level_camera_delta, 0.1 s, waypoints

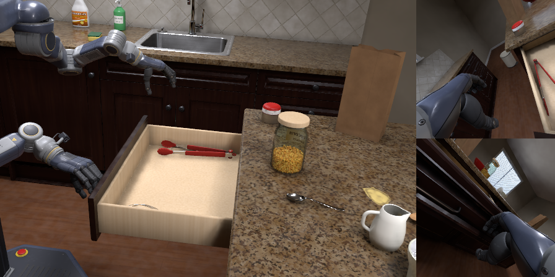R -299 689 1031, 40 88 -25, 86 -45 -23, 46, tips 15 17 125, 21 77 126, 4 78 125, -12 77 121, -28 80 109. L -146 527 1508, 25 97 8, -91 26 -32, 78, tips 15 0 124, 21 -93 125, 4 -93 125, -13 -93 121, -27 -91 108. Camera 723, 3 44 90, 100 -6 0

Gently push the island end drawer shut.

R506499499500500500501t500501500m500499500r500500501l500499501 L500500501499499500500t500500500i500499500r500500500l499497498
